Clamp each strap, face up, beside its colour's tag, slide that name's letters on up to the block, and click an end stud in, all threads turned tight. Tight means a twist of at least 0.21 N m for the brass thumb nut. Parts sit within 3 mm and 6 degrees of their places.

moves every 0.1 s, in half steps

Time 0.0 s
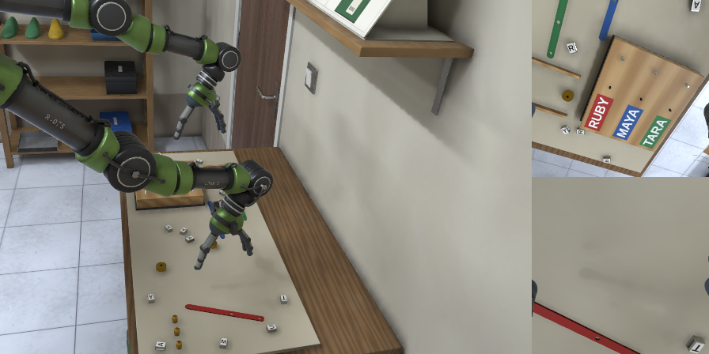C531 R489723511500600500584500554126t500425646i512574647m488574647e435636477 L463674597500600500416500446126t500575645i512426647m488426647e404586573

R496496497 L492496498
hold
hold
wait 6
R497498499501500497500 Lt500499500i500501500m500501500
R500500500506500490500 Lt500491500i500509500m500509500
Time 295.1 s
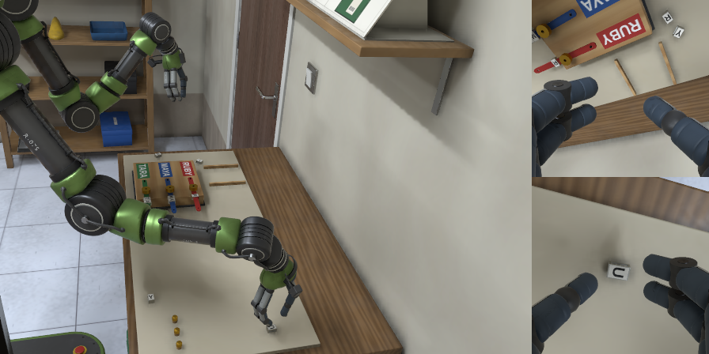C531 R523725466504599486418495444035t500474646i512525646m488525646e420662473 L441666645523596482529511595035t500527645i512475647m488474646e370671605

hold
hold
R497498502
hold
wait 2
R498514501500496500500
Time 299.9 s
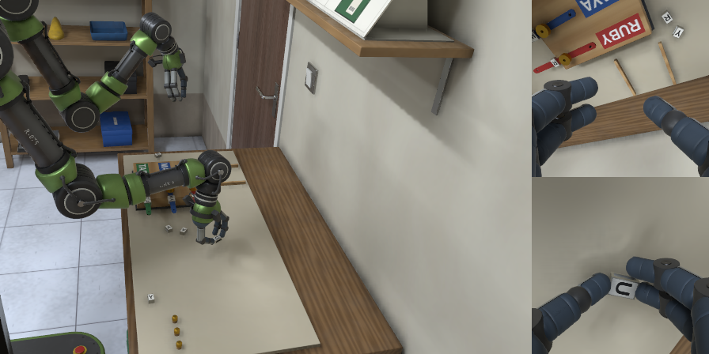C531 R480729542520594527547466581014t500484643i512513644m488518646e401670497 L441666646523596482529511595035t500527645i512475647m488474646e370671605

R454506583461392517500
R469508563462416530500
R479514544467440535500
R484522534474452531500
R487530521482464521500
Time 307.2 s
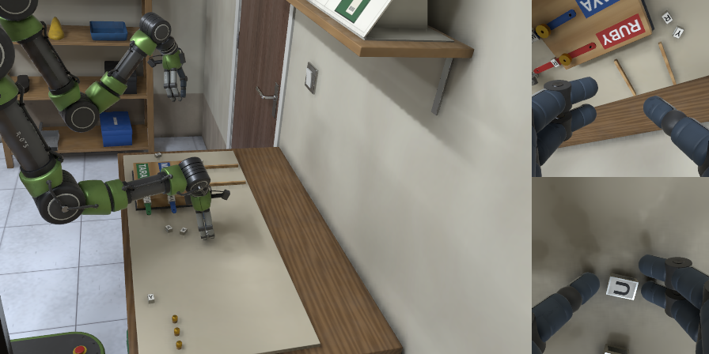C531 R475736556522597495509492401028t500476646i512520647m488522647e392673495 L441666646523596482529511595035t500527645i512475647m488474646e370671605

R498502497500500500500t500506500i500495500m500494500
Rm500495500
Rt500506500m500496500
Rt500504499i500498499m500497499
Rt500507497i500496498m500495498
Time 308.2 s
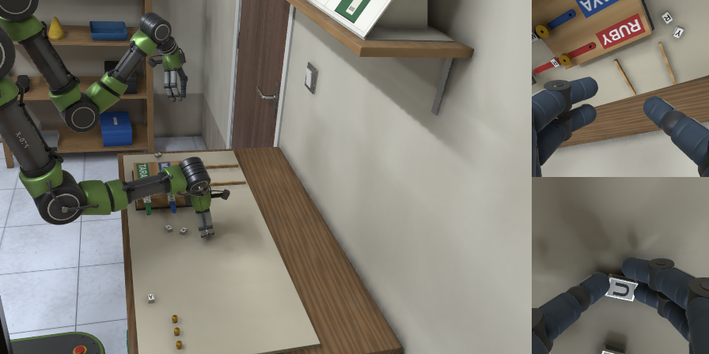C531 R475735556522597495513492401014t500483645i512510645m488517646e392674494 L441666646523596482529511595035t500527645i512475647m488474646e370671605

R497462499500422500500t500501500
R497470499500392500500
R498478501500376500500t500503499
R497482502502374495500t500504499i500499500m500494498
R497484502506374485500t500505499i500498500
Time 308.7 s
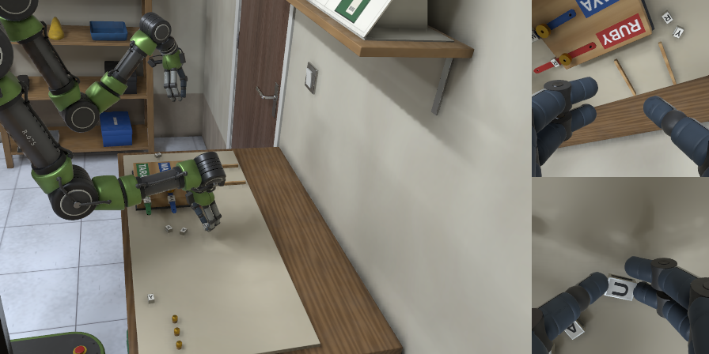C531 R475729557521597511575491434015t500482645i512512645m488517647e400671497 L441666646523596482529511595035t500527645i512475647m488474646e370671605

R494484501510378472500t500506498i500498499m500493497
R493484499512382456500t500506498i500498499m500492497
R491486500512384448500i500498499
R491486500505384447500t500506498m500491497
R495484503493382451500
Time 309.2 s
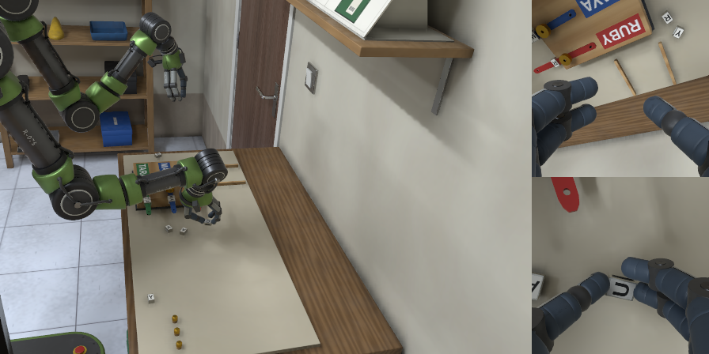C531 R474726558527588539593465512013t500483645i512509645m488517646e399671496 L441666646523596482529511595035t500527645i512475647m488474646e370671605

R496486505480380456500i500499500
R496486509470380462500
R496488509463380466500
R494488510458380473500
R494490510453380485500
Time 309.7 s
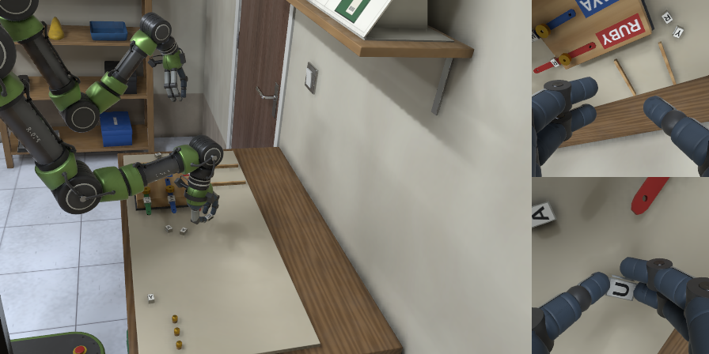C531 R473723559515590541536457583012t500483645i512509644m488517646e400670501 L441667646523596482529511595035t500527645i512475647m488474646e370671605

R495490512450390500500
R497494511451408516500
R497496511455420525500
R497498511457422531500
R495498512466410526500
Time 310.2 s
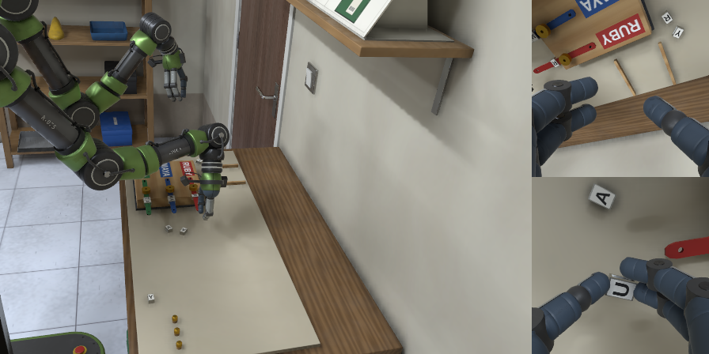C531 R472723561486599509472488595012t500483645i512508644m488517646e410660516 L441667646523596482529511595035t500527645i512475647m488474646e370671605

R491498512479394516500
R488502511490380506500
R487504510497374502500
R487504510499372498500
R490506510500370500500
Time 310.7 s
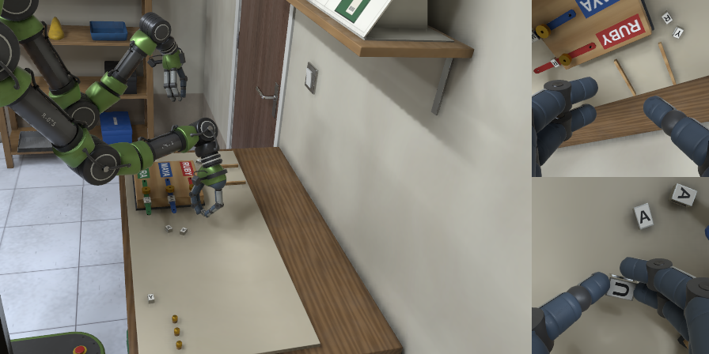C531 R470723564483597484410492543012t500483645i512508644m488517646e404662517 L441666646523596482529511595035t500527645i512475647m488474646e370671605

R490508510502370499500
R490508508502372499500
R491506505502384499500
R493504504501406497500
R495502503501436497500
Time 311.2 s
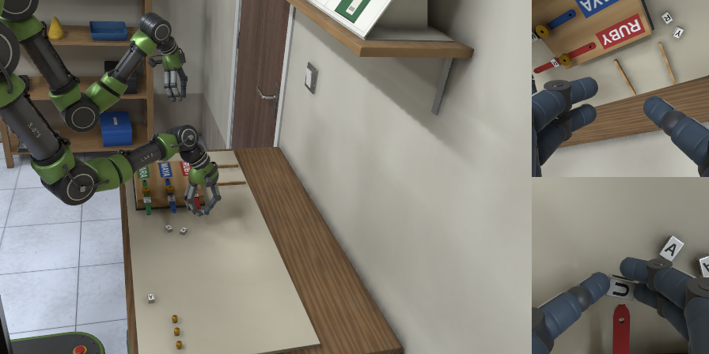C531 R469725566502597477410492458012t500483645i512508644m488517646e394670507 L441666646523596482529511595035t500527645i512475647m488474646e370671605

R497502499502466499500
R499500498t500503499i500501500m500492497
R499500498t500501500i500503501m500494498
hold
hold
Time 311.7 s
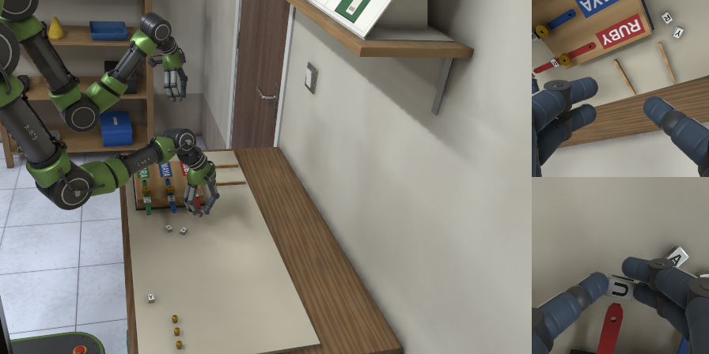C531 R469726567506597478417492445014t500482645i512510645m488516646e392671505 L441667646523596482529511595035t500527645i512475647m488474646e370671605

hold
hold
R498498497
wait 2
R493502504500498500500
R491504512500496500500
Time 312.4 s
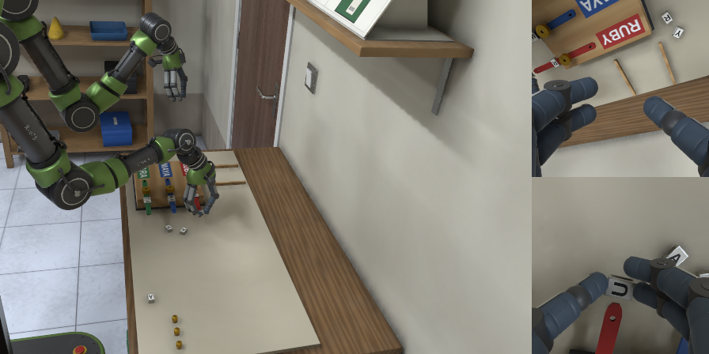C531 R468726567506597478417492445015t500482645i512511645m488516646e392671505 L441667646523596482529511595035t500527645i512475647m488474646e370671605

R490506519
R491504521
R490504524
R490502526
R489498534
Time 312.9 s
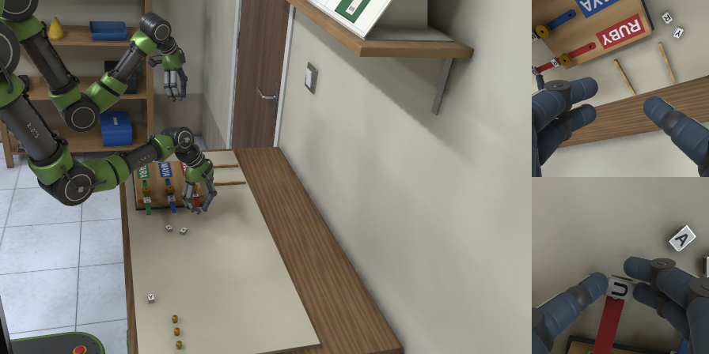C531 R467727572506597478418492444015t500482645i512511645m488516646e393670508 L441666646523596482529511595035t500527645i512475647m488474646e370671605

R487498539
R487498542
R486500544
R486498544t500503499i500498499
R486500544t500504499i500494498
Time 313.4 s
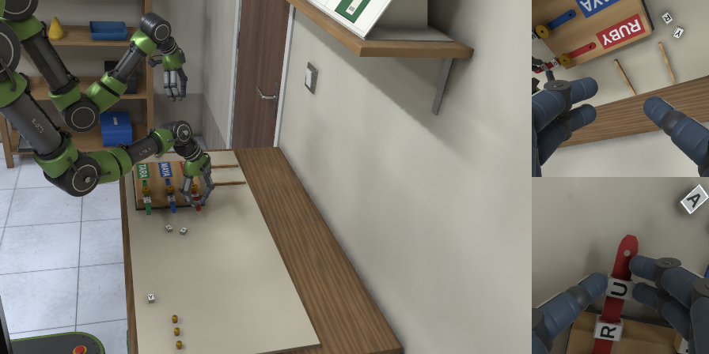C531 R464727582506597478418492444017t500481646i512515647m488516646e395667514 L441666646523596482529511595035t500527645i512475647m488474646e370671605

R490498535t500505498i500492497
R492498523t500506498i500491497m500494498
R495498512t500507498i500490496
Rt500507498i500489496m500493498
hold
R499500498500498500500
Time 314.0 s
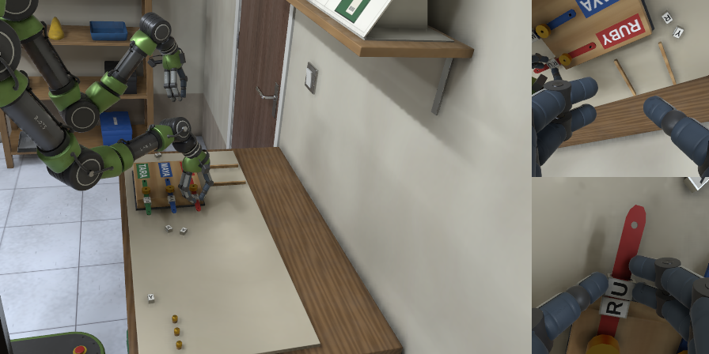C531 R463727586506597478418492444016t500482645i512515647m488515646e395666517 L441666646523596482529511595035t500527645i512475647m488474646e370671605

hold
hold
hold
Rt500504499i500494498m500497499 L500508500501478502500t500499500i500501500
Rt500501500i500499500m500499500 L501518502502452503500t500496499i500504499m500503499
R499498498t500498500i500502500m500502500 L502534503503418498500t500499500i500501500m500501500
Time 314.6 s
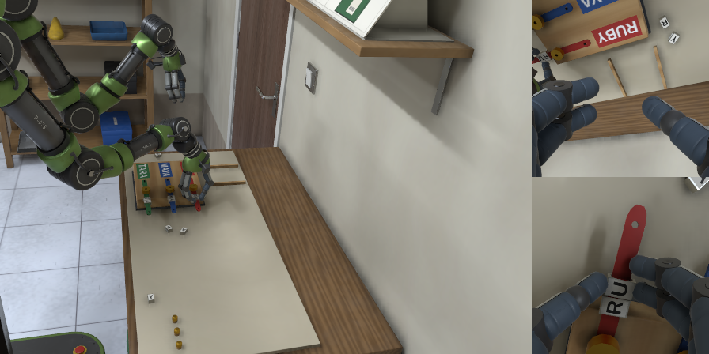C531 R463727586506597478418492443018t500481646i512516647m488516647e396665517 L441668646524596486513511599032t500525645i512476646m488475646e370671604

R499496498t500497500i500503500m500503500 L502542503507398487500t500497499i500503499m500503499
R502480487500502500500t500496500i500504500m500504500 L502546503509390470500t500499501i500501501m500502501
R508466473500506500500t500493500i500509500m500507500 L500544504509392454500t500499500i500501500m500501500
R526458435502516499500m500507500 L498542505505396442500t500495499i500504499m500503500
R542464399502526499500 L498542505497400437500t500500501i500501500m500501500
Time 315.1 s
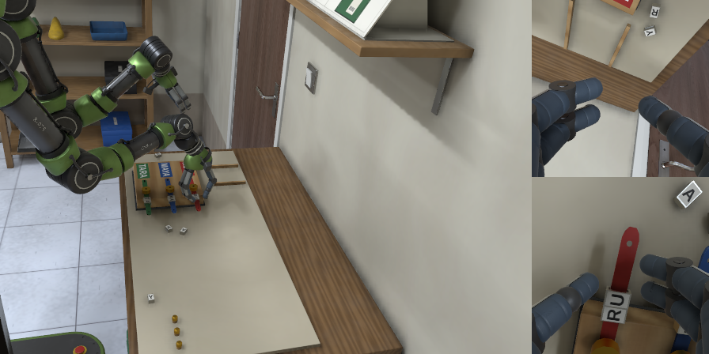C531 R466722580505597478415493447033t500474646i512524647m488524647e395667515 L442678649549585518443516581026t500521645i512479646m488478646e361675595

R557470368502534499500 L501544506483402436500t500501501i500499501
R564476352500538500500 L504548507469404435500i500498501
R569476345500540500500 L505550509453404437500t500501500
R568476343500542500500 L504552511441406439500
R567476341500542500500 L503550514429408443500
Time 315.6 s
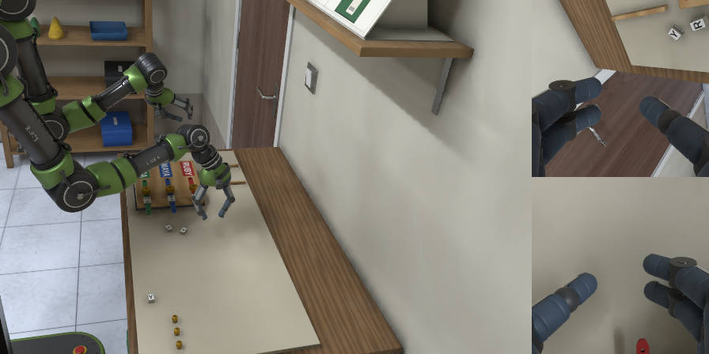C531 R480716549499598479404493473035t500473646i512526647m488525647e396671503 L444688651564567537424562518028t500523646i512478647m488478646e352677592

R567476344500542500500 L502552515423410449500
R563478350499538498500 L503550514417412454500
R557480363499536498500 L505550513415412458500
R545484392499528498500 L505548513414410465500
R533488424499520498500 L505548513414408472500
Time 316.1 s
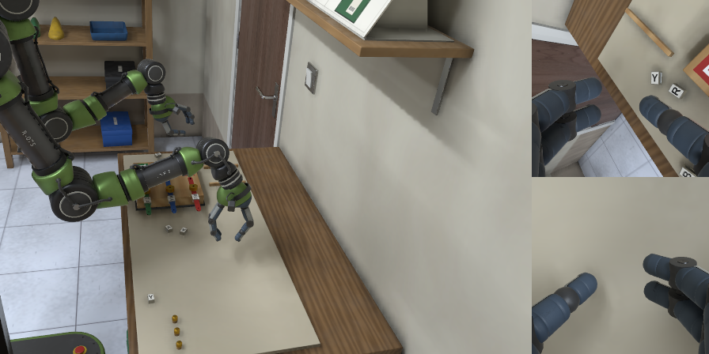C531 R491713522494598481400493498035t500473646i512526647m488525647e400671495 L445699654561569538457570442029t500524646i512478647m488478646e352676595

R518492458 L507546512417404487500
R505496481500504500500 L507544512419402502500
L509540511424400519500
L510540513430398530500
L510542510445392528500
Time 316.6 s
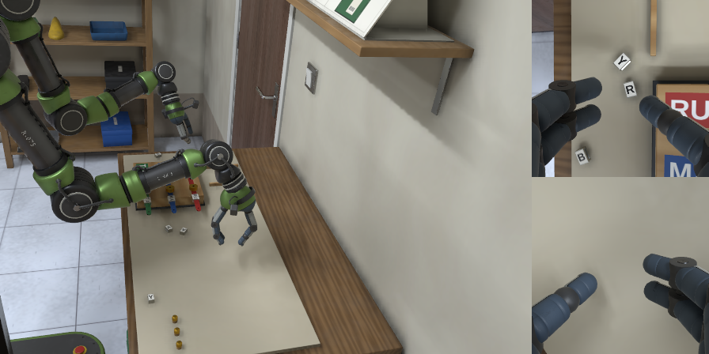C531 R493712517493598481400493502035t500473646i512526647m488525647e401671494 L447710657529592526525519405029t500524646i512478647m488478646e361674603

L510544510462386521500
L507548508482380508500
L505548509498376497500
L504548507510376492500
L507546508514380492500
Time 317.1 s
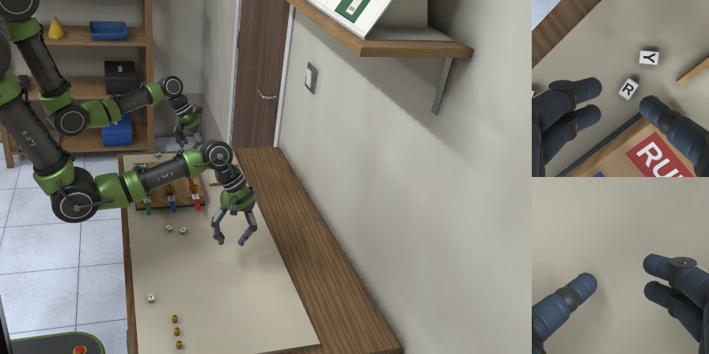C531 R493712517493598481400493502035t500473646i512526647m488525647e401671494 L448720660500596529590513458029t500524646i512478647m488478646e362674602

L508538507515400494500
L507528505513426495500
L504514503510458497500
L500506500505480497500
hold
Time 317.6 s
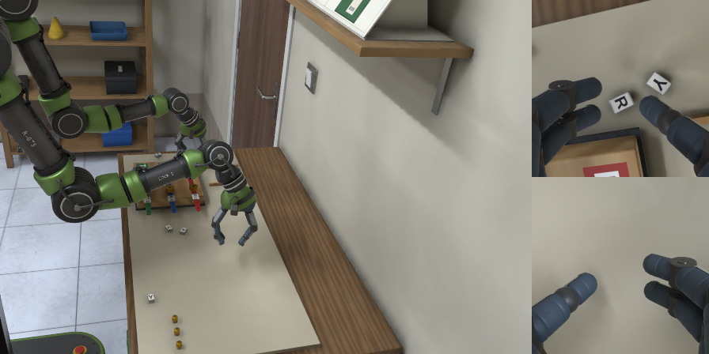C531 R494712517493598481400493502035t500473646i512526647m488525647e401671494 L449726661489594532599512499029t500524646i512478647m488478646e363674599

hold
hold
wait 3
R500500500
hold
hold
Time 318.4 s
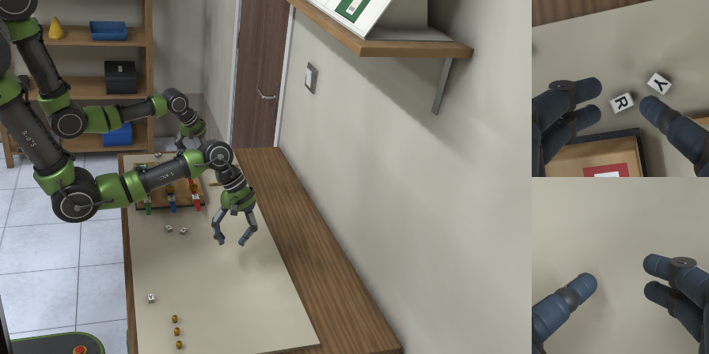C531 R494712517493598481400493502035t500473646i512526647m488525647e402671494 L449725661489594533599511500029t500524646i512478647m488478646e362674599

hold
L497514499
L499528498
L498544497
L498546497
L496540497
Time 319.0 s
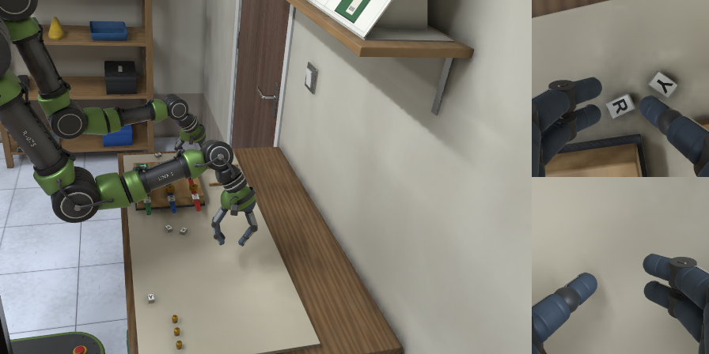C531 R494712517493598481400493502035t500473646i512526647m488525647e402671494 L449732661489594533599511500029t500524646i512478647m488478646e362674599

L497530499500500500500
L497518499
L499508498
hold
hold
Lt500497500i500505499m500503500
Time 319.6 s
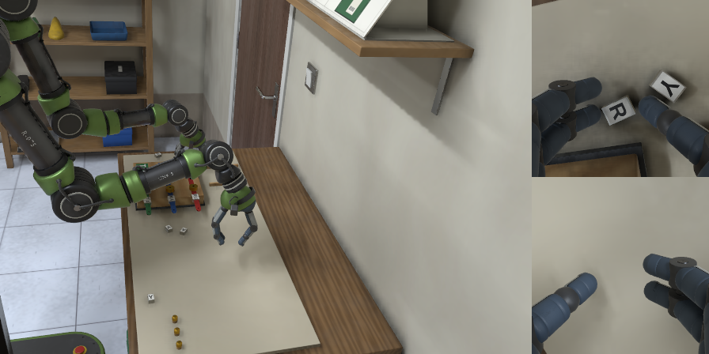C531 R494712517493598481400493502035t500473646i512526647m488525647e402671494 L449736661489594533599511500028t500523645i512478647m488478646e363674599

Lt500496500m500504500
Lt500496500i500505500m500504500
Lt500495500i500504500m500504500
Lt500499500i500499500m500499500
Lt500496499i500502499m500502499
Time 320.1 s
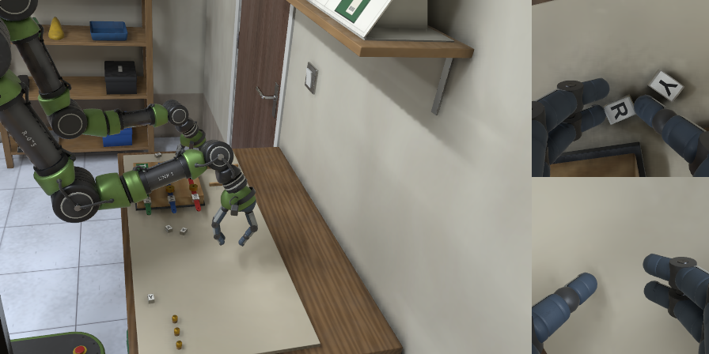C531 R494712517493598481400493502035t500473646i512526647m488525647e402671494 L449736661490594533599511500020t500519645i512483646m488482646e363674599

Lt500494498i500504499m500505499
Lt500491497i500506498m500507498
L497496499
L497476499t500496499i500501500m500506499
L497454499500504500500t500500501i500498501m500504499
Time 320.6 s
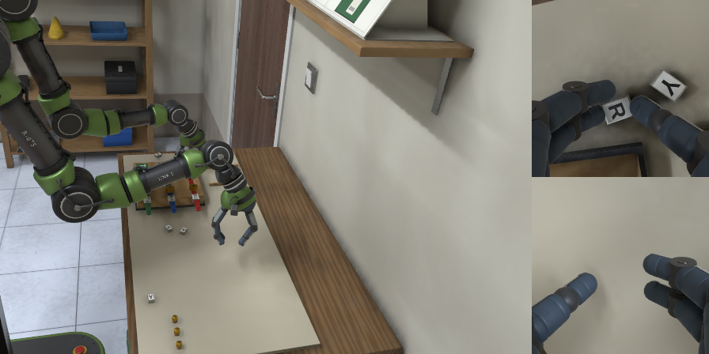C531 R494712517493598481400493502035t500473646i512526647m488525647e402671494 L449736661489594533599512500014t500516644i512488644m488482646e362674599

L496438500500524500500
L494440501500548500500t500499500i500499501m500506499
L491456505500576500500t500497499m500505499
L490476506500596500500t500496499i500501500
L489490509500610500500t500495498i500502499m500505498
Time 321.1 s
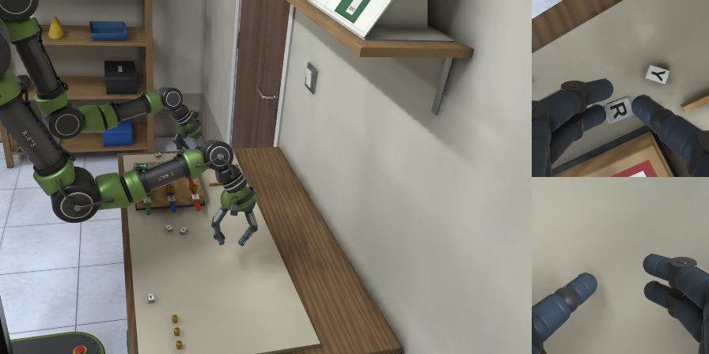C531 R494712517493598481400493502035t500473646i512526647m488525647e402671494 L448725661501594534592512463016t500517645i512486646m488482647e360675600

L490494510500620500500m500506498
L491496512500626500500t500494498i500502499m500507498
L491498512499628498500t500494498i500502499m500508497
L491498512506628494500i500503499m500509497
L490498510512624489500t500494498
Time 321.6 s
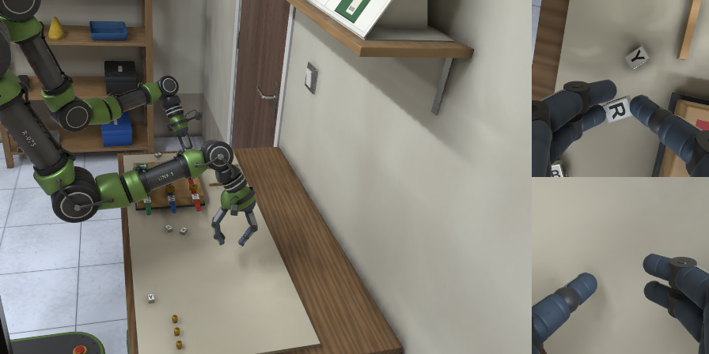C531 R494712517493598481400493502035t500473646i512526647m488525647e402671494 L447725664529593521528513405013t500516645i512489644m488482647e363672608

L489498509526620481500m500510497
L490498506537614477500
L490498506545614477500
L491498505547616485500
L493498508544620501500
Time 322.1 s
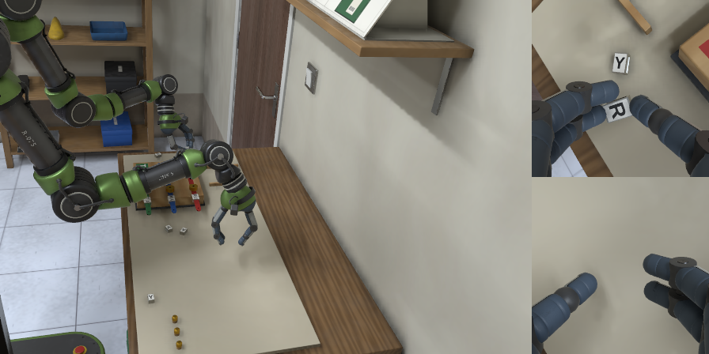C531 R493712517493598481400493502035t500473646i512526647m488525647e402671494 L445725666554584508451538422012t500516645i512490644m488482647e364671612

L493498508542622513500
L496496509539622524500
L496496509533620530500
L498494508519614538500
L498496508505604545500
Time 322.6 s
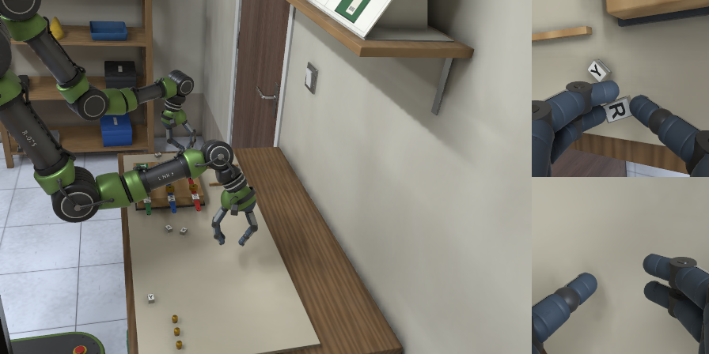C531 R494712517493598481400493502035t500473646i512526647m488525647e402671494 L444725668538592487407538499012t500516645i512490644m488482647e375665617

L501496506492586548500
L501496506486570544500
L500496504484570537500
L497496504486580528500
L495496503492598518500
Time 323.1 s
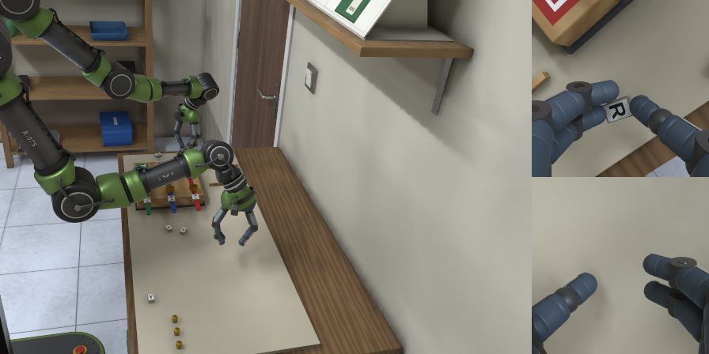C531 R494712517493598481400493502035t500473646i512526647m488525647e401671494 L444725669495595468416513552012t500516645i512490644m488482647e394650626

L495496503498614508500
L495496503501624502500
L492500502500630500500
L492508502501630502500
L490520503503622501500
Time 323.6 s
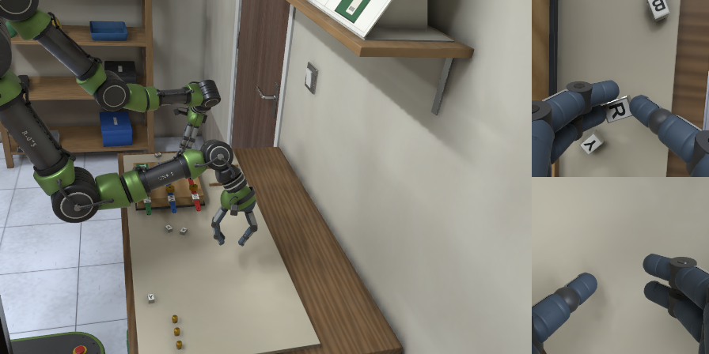C531 R494712517493598481400493502035t500473646i512526647m488525647e401671494 L442725671469594484487512598012t500516645i512490644m488482647e389658616

L494538501502586499500m500511496
L496552500502548499500
L497550499t500496499i500500501m500510497
L497540499t500498500i500498501m500507497
L497522499t500499500i500497501m500506498
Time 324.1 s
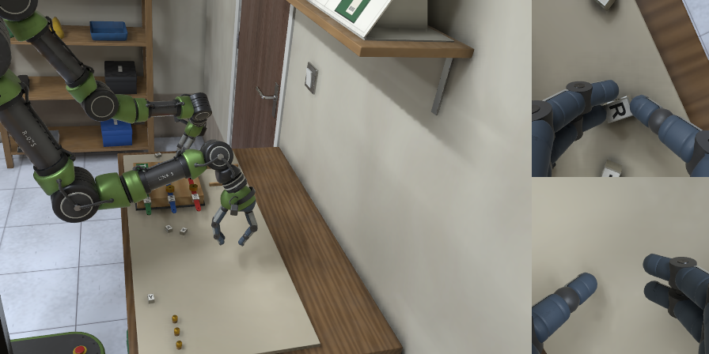C531 R494712517493598481400493502035t500473646i512526647m488525647e402671494 L442735671465594499526511596013t500516645i512490645m488482647e383663612

hold
Lt500497499
Lt500496499m500506498
Lt500497499
hold
Lt500499499m500503499
Lt500500501m500500501
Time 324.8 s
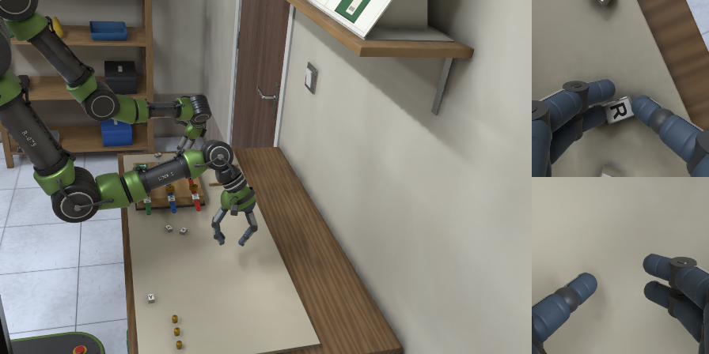C531 R494712517493598481400493502035t500473646i512526647m488525647e402671494 L442736671465594499526511596015t500517645i512487645m488483647e383663612

Lt500502500i500498500m500498500
Lt500503500i500497500m500497500
Lt500505500i500495500m500497499
Lt500509500i500491500m500493499
Lt500510501i500491501m500495500
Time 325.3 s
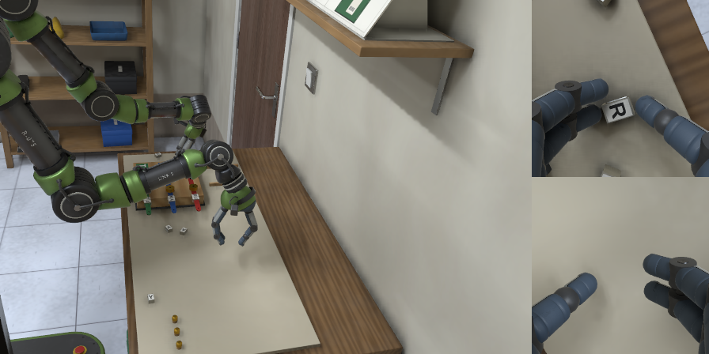C531 R494712517493598481400493502035t500473646i512526647m488525647e402671494 L442736671465594499526511596026t500522645i512481645m488477646e383663612

Lt500510500i500493501
Lt500508501i500496501
hold
Lt500505501i500498500
hold
L498490501499496498500i500499500
L498472501498488492500
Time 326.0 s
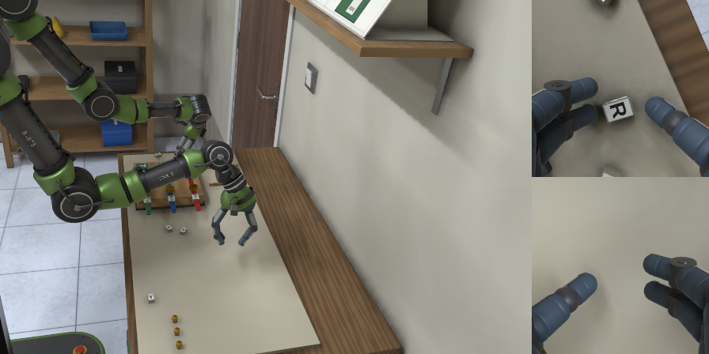C531 R494712517493598481400493502035t500473646i512526647m488525647e402671494 L442735671466594498525511596037t500529645i512475646m488475647e383663612

L499460503497468479500t500501501
L498456501499438457500t500497500
L497462499505414442500t500496500
L496468497511402434500
L498474497515408441500
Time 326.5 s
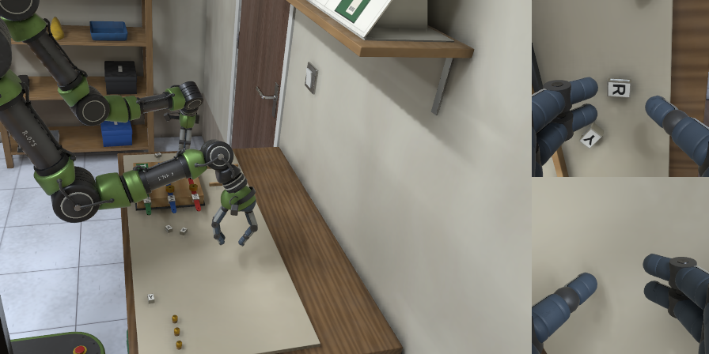C531 R494712517493598481400493502035t500473646i512526647m488525647e402671494 L442728672498600492484508598036t500528646i512475646m488475647e375668610

L500480496517424452500
L501486497513448470500
L502492499509474483500
L500496500503490494500
hold
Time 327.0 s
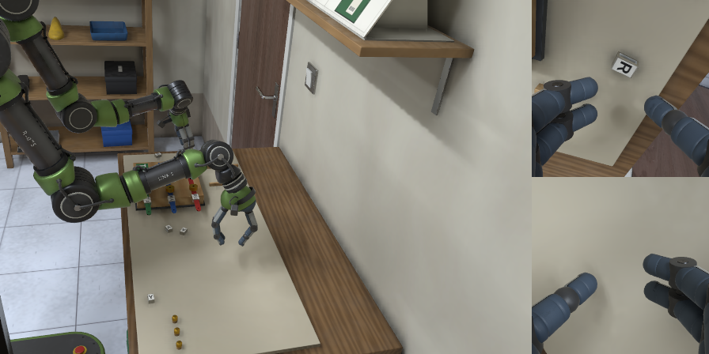C531 R494712517493598481400493502035t500473646i512526647m488525647e402671494 L443725672522597504451507587035t500527646i512475646m488475647e368671605

hold
hold
hold
hold
L500498496
hold
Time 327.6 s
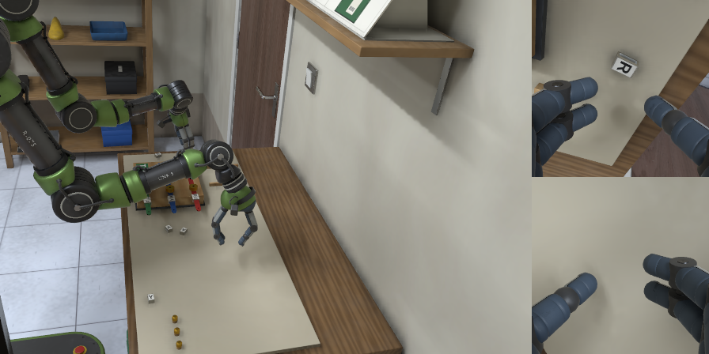C531 R494712517493598481400493502035t500473646i512526647m488525647e402671494 L443725671522597504451508587035t500527646i512475646m488475647e368671605

hold
hold
L496512497500502500500
L496528497500504500500
L496544497
L496548497500504500500
